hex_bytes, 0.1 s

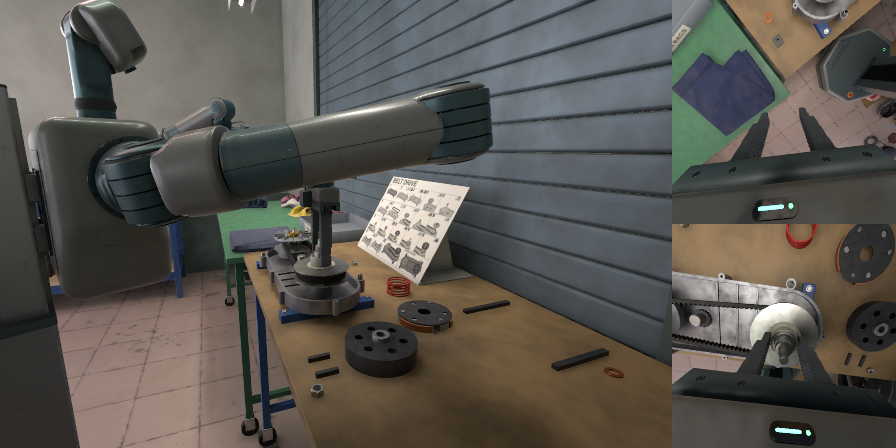R -36 247 771, 0 100 0, 35 0 -94, 49. L -388 123 1224, 0 100 0, -17 0 -99, 56. Base. Camera 1188, 0 21 98, 100 1 0

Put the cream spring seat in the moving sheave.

8078037FF8008008008A7800800800800800800905800800800
